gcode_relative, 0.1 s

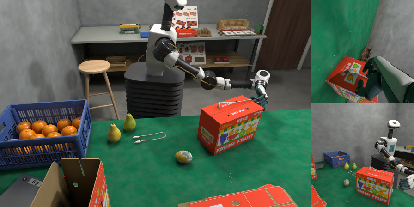R 559 -361 123, -73 -51 -45, 58 -82 0, 13, tips 18 27 106, 18 67 108, 6 43 74, -10 40 66, -21 40 59. Base. Camera 187 -1394 781, -13 83 -55, 99 15 0

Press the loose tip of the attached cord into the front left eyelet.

G91 G1 X-0.6 Y-3.2 Z-3.5 A-0.1 B-0.2 C0.2 S14.0
